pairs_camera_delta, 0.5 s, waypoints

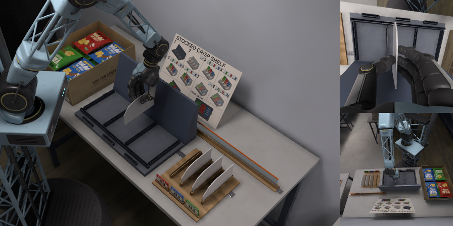R -127 -67 1871, -26 75 61, -70 -58 42, 0, tips 0 -14 175, 30 9 178, 0 8 178, -30 8 177. Base. Camera 1472, 0 -70 -72

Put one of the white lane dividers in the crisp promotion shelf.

position x=-149 y=-89 z=+95 rotation rx=+0.2 ry=-0.3 rz=+0.3 thumb thumb_x=+0 thumb_y=+6 thumb_z=-3 index index_x=+0 index_y=-4 index_z=-2 middle middle_x=+0 middle_y=-3 middle_z=-1 ring ring_x=+0 ring_y=-2 ring_z=-1
